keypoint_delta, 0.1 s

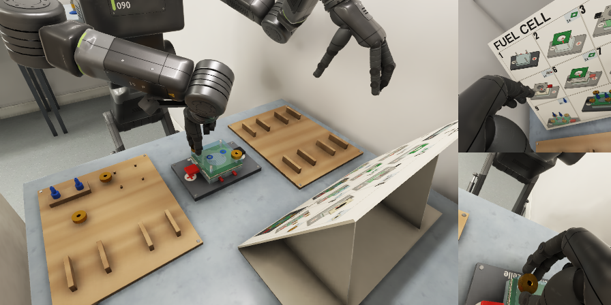R -68 384 488, 0 100 1, -27 -1 96, 19, tips 15 27 125, 25 61 126, 7 61 126, -10 40 66, -22 39 60. L 242 211 490, -1 100 0, -80 0 59, 96, tips 15 12 123, 21 -106 124, 4 -106 125, -13 -107 122, -28 -105 102. Base. Camera 446, 2 64 77, 100 -3 0

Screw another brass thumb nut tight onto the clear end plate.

R500501499485500514515500483t502518495i498494497m499494496r500500497l501500498 L500500499500500501500500501t500500500i500500500m500500500r500501500l500500500 B500500500
